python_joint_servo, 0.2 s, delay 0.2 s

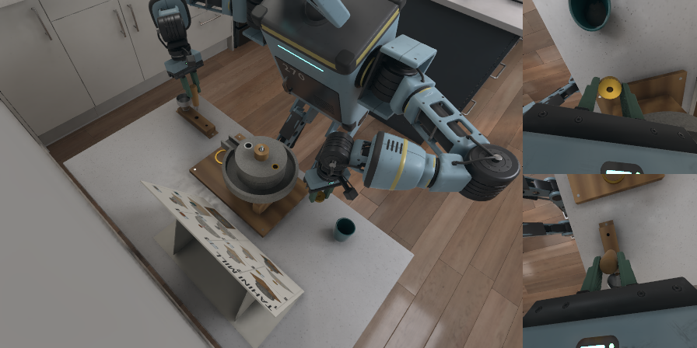R joints 117 75 -83 132 101 -81 -33, 374 -270 163, 1 26 -96, 100 -1 1, 25. L joints 125 68 -104 136 86 -82 129, 364 277 102, 0 0 -100, 88 -48 0, 35. Torso joints 388. Base. Camera 836 445 864, -44 -37 -82, -69 73 4
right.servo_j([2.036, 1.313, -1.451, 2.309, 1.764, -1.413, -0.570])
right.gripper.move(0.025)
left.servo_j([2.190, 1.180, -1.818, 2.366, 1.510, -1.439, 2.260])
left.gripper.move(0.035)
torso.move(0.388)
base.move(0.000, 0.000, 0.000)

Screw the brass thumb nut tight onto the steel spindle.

right.servo_j([2.211, 1.086, -1.326, 2.233, 1.956, -1.575, -0.367])
right.gripper.move(0.019)
left.servo_j([2.343, 0.950, -1.658, 2.268, 1.790, -1.567, 2.580])
left.gripper.move(0.030)
torso.move(0.390)
